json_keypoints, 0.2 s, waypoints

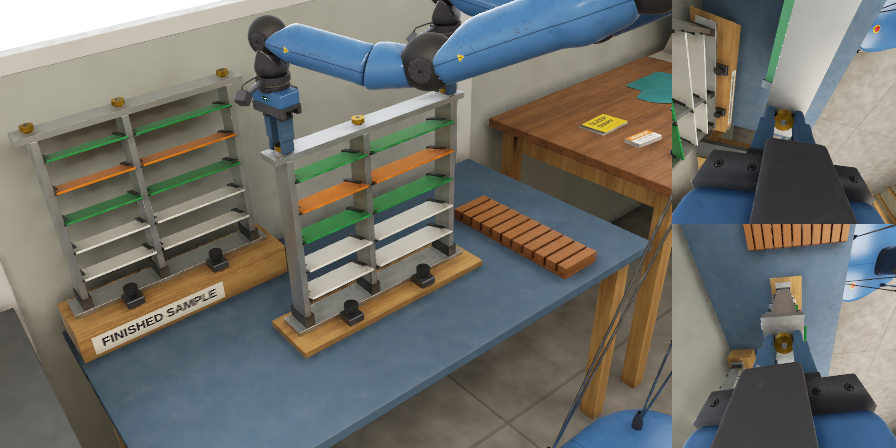R 649 67 489, 0 0 -100, -100 -9 0, 26. L 656 515 489, 0 0 -100, -99 -11 0, 27. Base. Camera -467 1139 1074, 71 -47 -52, -59 -81 -7
{"right": {"points": [648.6, 67.1, 608.6, 671.8, 69.0, 488.6, 625.8, 64.7, 488.5]}, "left": {"points": [655.8, 515.0, 608.6, 632.3, 512.5, 488.6, 679.0, 517.8, 488.5]}, "base": [0.0, 0.0, 0.000]}

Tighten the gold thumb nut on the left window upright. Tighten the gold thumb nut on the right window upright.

{"right": {"points": [649.4, 66.3, 608.2, 667.8, 62.4, 488.2, 631.2, 69.7, 488.1]}, "left": {"points": [656.1, 515.2, 609.1, 637.4, 518.4, 489.1, 674.6, 512.2, 489.0]}}
